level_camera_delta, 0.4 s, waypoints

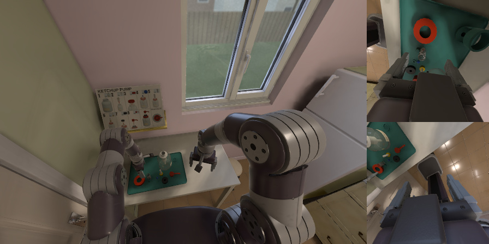R 92 582 304, -1 100 0, 97 1 -23, 94. L -292 852 414, 1 100 -1, -23 1 97, 94. Base. Camera 979, 0 68 73, 100 0 0

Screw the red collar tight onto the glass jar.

R500500500500500500500 L459571469500475501500 B500500500
